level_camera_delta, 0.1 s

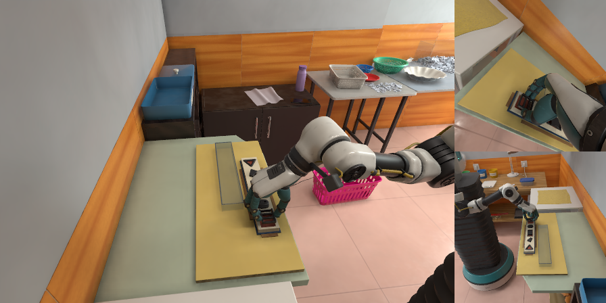R 86 469 400, 0 100 -1, -100 0 -7, 29, tips 15 23 124, 24 67 125, 7 68 125, -10 42 56, -22 41 51. Base. Camera 1371, -1 58 81, 100 2 0

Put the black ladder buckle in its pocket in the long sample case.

R500505501501500500485t501513497i499494498m500494498r500500500l501499501 B500500500
